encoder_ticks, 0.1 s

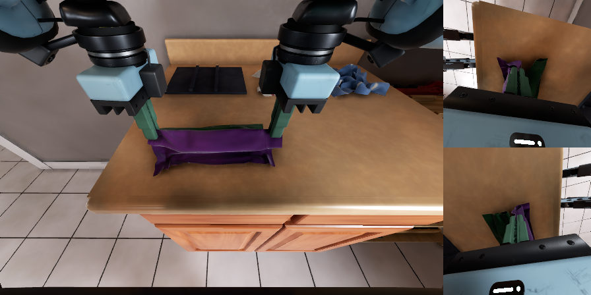R joints 152 30 -89 106 117 -97 -11, 446 -102 972, -1 0 -100, -100 2 1, 2. L joints 153 34 -90 109 117 -99 -15, 443 132 970, -2 3 -100, 100 -3 -2, 3. Torso joints 260. Base. Head 0 49. Camera 236 0 1158, 66 0 -75, 0 -100 0
3779,2391,1035,3260,3375,944,1926,2,3783,2435,1028,3285,3375,919,1873,3,260,0,0,2048,2048,2601

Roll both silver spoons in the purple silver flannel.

3778,2390,1020,3254,3364,956,1918,0,3783,2431,1012,3276,3366,930,1860,1,261,0,0,2048,2050,2601
